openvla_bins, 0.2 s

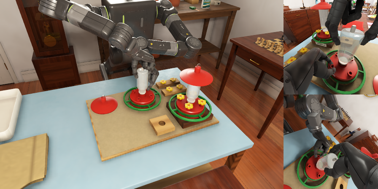R 3 -93 848, -1 80 60, 82 -34 46, 45, tips 14 16 124, 24 76 125, 7 77 124, -10 43 56, -22 42 51. L 22 -37 948, -28 96 9, -88 -29 38, 3, tips 16 -35 124, 16 -60 126, 7 -45 62, -10 -43 56, -22 -42 51. Base. Camera 1405, 1 -79 -61

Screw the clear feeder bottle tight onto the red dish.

127 127 127 128 128 128 83 128 120 130 129 131 128 128 131 129 128 128 128 128 128 128 128 128 128 128 128 128 0 128 128 128 128 128 128 128 128 128 128 128 128 128 128 128 128 128 128
